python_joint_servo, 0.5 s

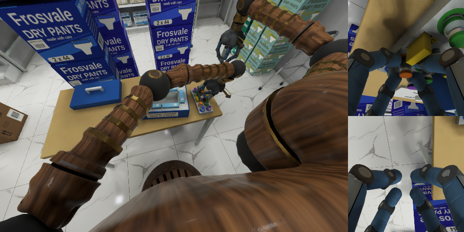R joints 74 91 -85 89 91 -95 -18, 654 -604 189, 0 0 -100, 84 54 0, 26, tips 0 -23 179, 23 0 178, 0 23 179, -23 0 179. L joints -39 84 -97 52 67 -94 74, 545 -424 48, 39 21 -90, -89 34 -30, 27, tips 0 23 178, 24 0 178, 0 -24 179, -25 0 179. Torso joints 248. Base. Camera 99 -30 676, 47 -18 -87, -36 -93 0
right.servo_j([1.296, 1.590, -1.479, 1.547, 1.580, -1.662, -0.318])
right.gripper.move(0.026)
right.move_thumb(0.000, -0.023, 0.179)
right.move_index(0.023, 0.000, 0.178)
right.move_middle(0.000, 0.023, 0.179)
right.move_ring(-0.023, 0.000, 0.179)
left.servo_j([-0.678, 1.462, -1.691, 0.909, 1.163, -1.638, 1.298])
left.gripper.move(0.027)
left.move_thumb(0.000, 0.023, 0.178)
left.move_index(0.024, 0.000, 0.178)
left.move_middle(0.000, -0.024, 0.179)
left.move_ring(-0.025, 0.000, 0.179)
torso.move(0.248)
base.move(0.000, 0.000, 0.000)

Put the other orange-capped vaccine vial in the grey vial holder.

right.move_thumb(0.000, -0.022, 0.179)
right.move_ring(-0.024, 0.000, 0.178)
left.servo_j([-0.671, 1.477, -1.678, 0.922, 1.166, -1.658, 1.295])
left.gripper.move(0.034)
left.move_thumb(0.000, 0.028, 0.179)
left.move_index(0.025, 0.000, 0.179)
left.move_middle(0.000, -0.026, 0.179)
left.move_ring(-0.026, 0.000, 0.179)
